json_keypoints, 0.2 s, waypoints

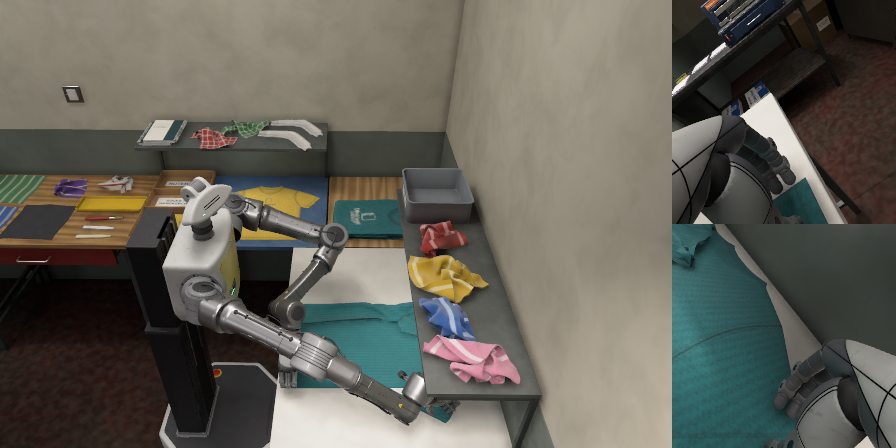R 809 -330 26, 0 0 -100, 86 50 0, 30, tips 15 28 134, 25 74 135, 6 74 135, -11 74 131. L 319 -222 27, 0 0 -100, 0 100 0, 30, tips 15 -27 134, 25 -74 135, 7 -74 135, -11 -74 132. Base. Camera 502 -1286 1485, -1 80 -61, 100 2 0
{"right": {"points": [809.1, -330.5, 146.2, 787.8, -342.8, 26.2, 830.9, -317.7, 26.3], "thumb": [14.8, 27.7, 134.1], "index": [24.7, 73.8, 135.1], "middle": [6.2, 73.6, 135.2], "ring": [-11.3, 74.4, 131.2]}, "left": {"points": [319.3, -222.6, 147.1, 319.0, -197.3, 27.1, 319.2, -247.3, 27.0], "thumb": [14.8, -27.5, 133.9], "index": [24.9, -74.0, 135.2], "middle": [6.6, -73.6, 134.9], "ring": [-11.2, -74.4, 131.6]}, "base": [0.0, 0.0, 0.000]}

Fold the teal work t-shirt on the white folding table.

{"right": {"points": [809.1, -329.5, 140.9, 787.8, -341.8, 20.8, 830.8, -316.6, 20.9], "thumb": [15.1, 27.7, 134.1], "index": [24.3, 74.6, 134.8]}, "left": {"points": [319.1, -220.7, 141.6, 319.1, -196.3, 21.5, 319.3, -246.2, 21.8], "thumb": [15.1, -27.2, 133.9], "middle": [6.1, -74.8, 134.9]}, "base": [0.1, 0.1, 0.000]}
